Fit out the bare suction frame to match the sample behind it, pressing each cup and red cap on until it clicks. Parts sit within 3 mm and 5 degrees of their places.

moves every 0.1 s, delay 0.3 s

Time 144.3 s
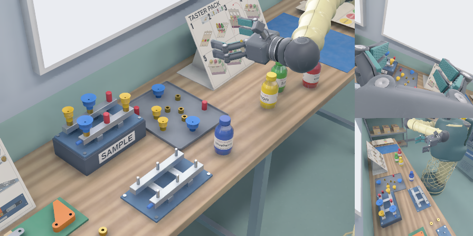C538 R533684571425514565564487576112e629677642

hold
B500500504
B500500513
B500500526
R499500498 B500500540
Re500495497 B500500551
R500500498 B500500560
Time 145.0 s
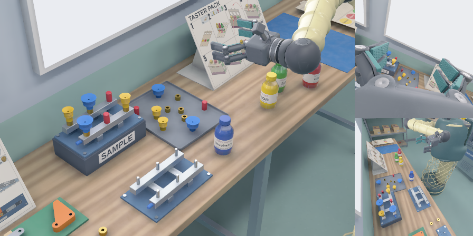C538 R532684567424514563561487578112e628677641

B500500567
R501500499e501496500 B500500573
R500500499e501495500 B500500576
B500500575
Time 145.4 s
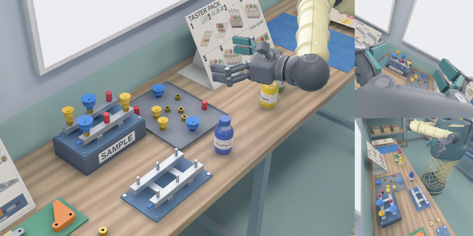C538 R529684539414514550548487587112e613676628

B500500572
B500500567
B500500560
B500500549
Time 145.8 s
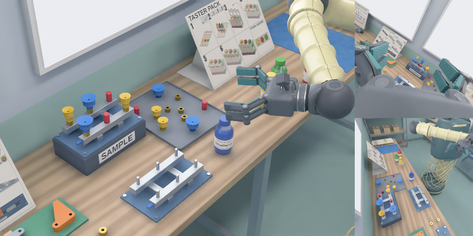C538 R532684501405514529528487595112e594674607

B500500539
R500500502e499505502 B500500527
Re499505501 B500500514
R499500502e498507502
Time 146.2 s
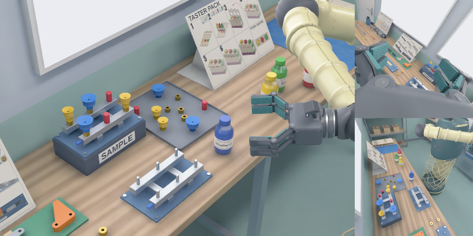C538 R540684473402514513511487598112e583674586

hold
hold
hold
hold
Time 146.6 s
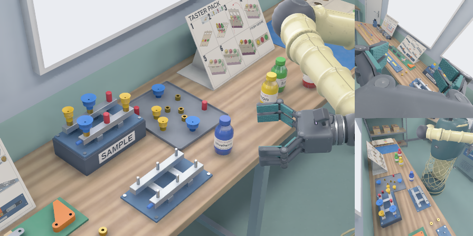C538 R542684468401514509507487599112e580677581

R499500501
R497503503501500499500
R492506506502500498500e500499506
R487510510503500497500e500497510
R482514514503501497500e500497514
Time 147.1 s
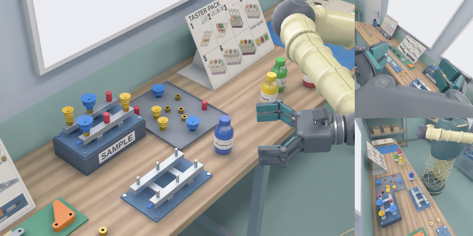C538 R542684468401514509507486599112e579677581

R477518519504501496500e500496518
R474523523505501494500e500497523
R470526529505501492500e501495526
R467530535505501491500e502495530
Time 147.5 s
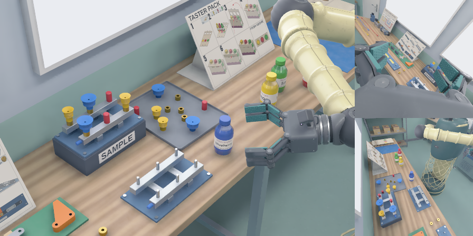C538 R535689473402518511508482598112e579676585

R465533542505502490500e503494533
R464536549505502489500e504495536
R464538554504503488500e506494539
R466540560502504487500e508493541
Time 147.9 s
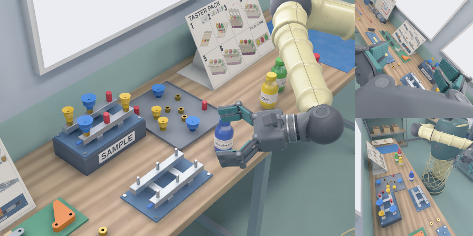C538 R522701487405528514507473596112e580674596

R468541566501504486500e509495542
R470541571501505486500e511494544
R473541576499505486500e513494543
R478541578497506486500e515494544
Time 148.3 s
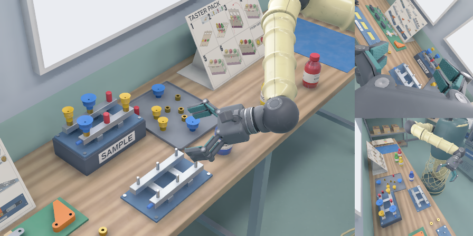C538 R506719511412543521506467594112e582672612

R482540581496507486500e517495544
R486538582495507486500e519494543
R491537582494508487500e520496542
R496534579493508489500e521497540
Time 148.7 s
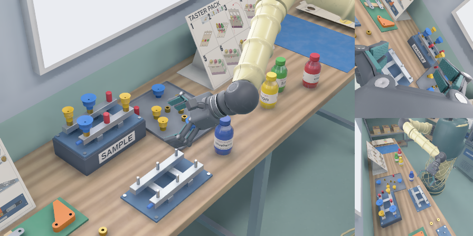C538 R495737545424560526507468594112e588669631

R499532577492508490500e522497539
R502529573491509491500e522497536
R505527570491509492500e522499534
R508525564491508494500e522499531
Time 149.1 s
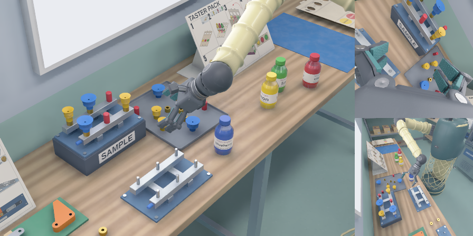C538 R491753580439574527513475596112e596668649

R509521559492508495500e521499528
R509518554492508496500e519499524
R509517548493507497500e518499521
R509514540494506498500e516500518
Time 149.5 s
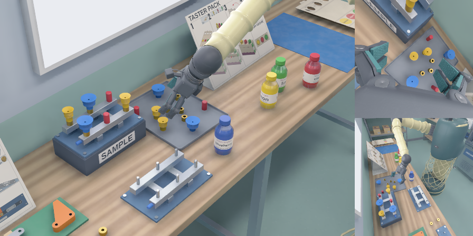C538 R494765610450584523523487596112e606667664

R508511533494506498500e513501515
R507509527495505498500e511501512
R505507520497503499500e508501509
R504504513e505501506
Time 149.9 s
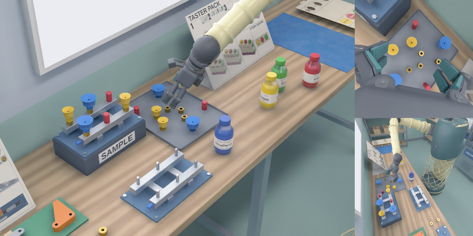C538 R498772630456588519533496594112e614667674

R502501506499501500500e502499502
Re500500500
hold
hold
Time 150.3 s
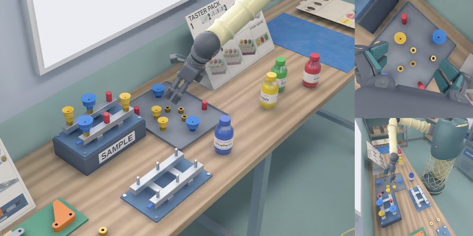C538 R500775638458589517536500593112e618667678

R501507501500500500460
R502514502500500500460
R502520504501500500460
R502521504500500500460
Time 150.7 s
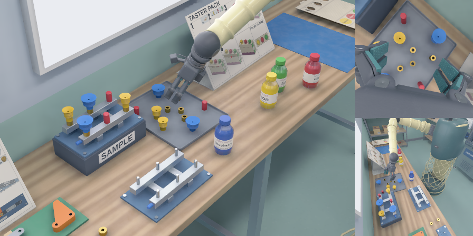C538 R500775638458589516537500593112e618667679

R502517503500500500463
R502512502
R501508500
R500506500
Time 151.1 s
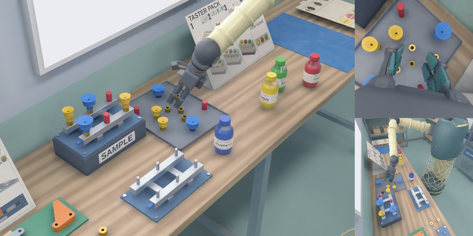C538 R501784640458589516537500593044e617671679

hold
hold
hold
hold
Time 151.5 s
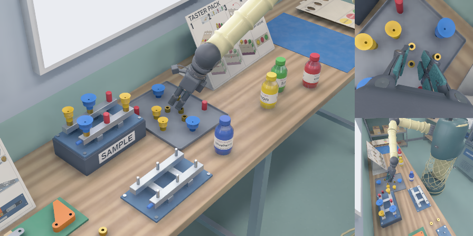C538 R501787640458589517537500593031e616673679

R501504500
R501508500
R501509500
R500508500
R500507499
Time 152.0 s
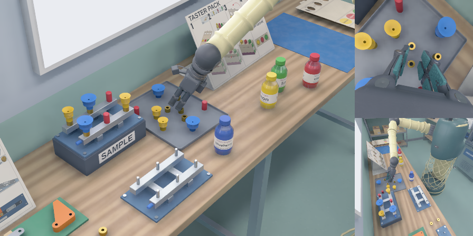C538 R501788640458589517537500593031e616674679

R500506499
hold
hold
R500500500500500500468
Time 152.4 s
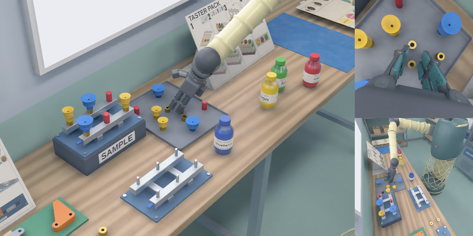C538 R501792640458589517537500593031e615676679

hold
hold
hold
hold
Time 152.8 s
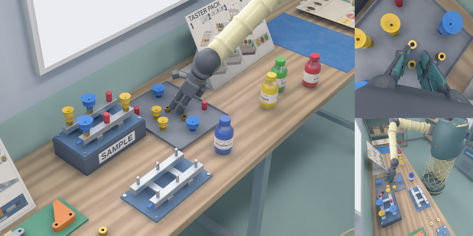C538 R501792640458589517537500593019e615676679

hold
R501490499
R501480495
R502472482500498500500
R504472467500496500500
R505476457500494500500
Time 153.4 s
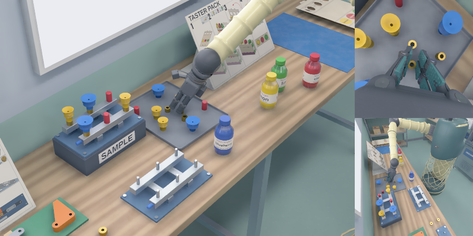C538 R501791640458589517537500593018e615676679

R506480453500491500500
R507484452500490499500
R506486451500489499500
R505487449500488500500
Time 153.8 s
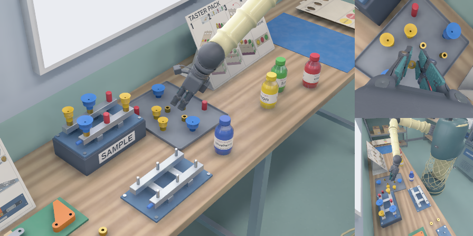C538 R503780628457589514532500595018e615668676

R506488448499488500500
R506488450499488500500
R507488451500487500500
R507488450500487500500
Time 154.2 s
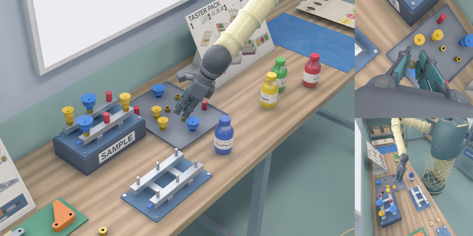C538 R505773606455589508516499599018e612663669

R506488450500489500500
R506489449499489500500
R506490450499490500500
R506494454500492500500
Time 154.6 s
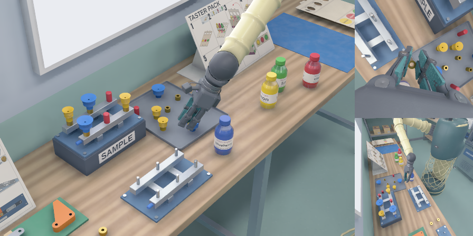C538 R508768584454589499497500600018e607660661

R506499458500494500500
R504508470
R502515483
R501514494
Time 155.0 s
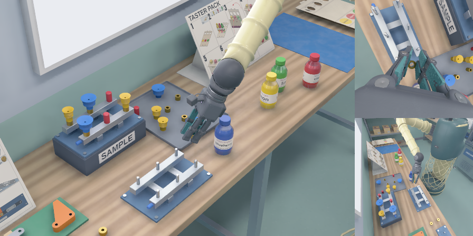C538 R511764563455589492483500598018e602658652

R501510498
hold
R500502500
hold
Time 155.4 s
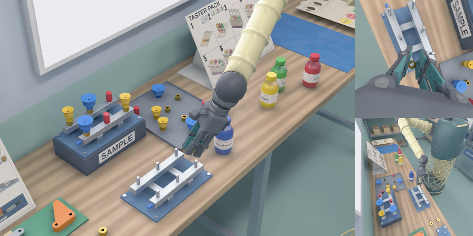C538 R512769554455589491480500598018e598660646

hold
R499503500
R499506499
R499507499
